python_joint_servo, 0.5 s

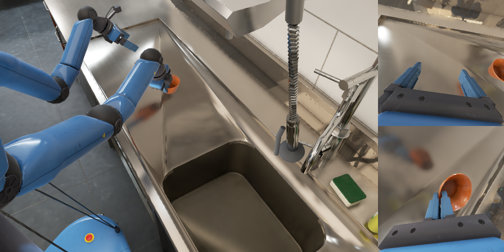R joints -41 53 41 0 -71 92, 623 254 324, 30 25 -92, 71 58 39, 8. L joints 41 26 96 26 -88 145, 594 530 397, 67 0 -74, -2 -100 -1, 94. Torso joints 716. Camera 250 -597 1155, 32 57 -76, 87 -50 0
right.servo_j([-0.715, 0.922, 0.721, -0.004, -1.245, 1.601])
right.gripper.move(0.008)
left.servo_j([0.714, 0.453, 1.680, 0.461, -1.536, 2.531])
left.gripper.move(0.094)
torso.move(0.716)

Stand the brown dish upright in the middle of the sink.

right.servo_j([-0.617, 0.677, 1.197, -0.059, -1.528, 1.783])
right.gripper.move(0.000)
